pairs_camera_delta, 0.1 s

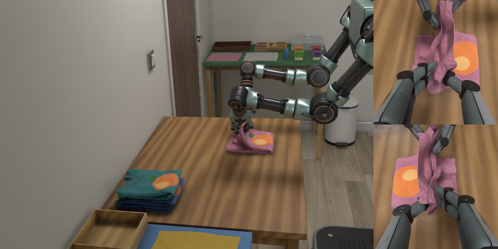R 261 -22 1938, -7 98 -17, -98 -3 22, 0, tips 0 -8 146, 12 5 148, -12 6 147. L 237 25 1836, 17 54 82, 98 3 -22, 0, tips 0 11 147, 12 -5 148, -12 -5 148. Base. Camera 861, -7 -92 -39

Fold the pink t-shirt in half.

R: position x=-8 y=+14 z=+8 rotation rx=+0.0 ry=+1.9 rz=-4.4 thumb thumb_x=+0 thumb_y=+26 thumb_z=-15 index index_x=+0 index_y=-21 index_z=-12 middle middle_x=+0 middle_y=-20 middle_z=-10 | L: position x=-7 y=+14 z=+8 rotation rx=-1.9 ry=+1.9 rz=-3.9 grip=+1 thumb thumb_x=+0 thumb_y=-27 thumb_z=-15 index index_x=+0 index_y=+22 index_z=-11 middle middle_x=+0 middle_y=+21 middle_z=-11 | base forward=+0 left=+0 turn_left=+0.0
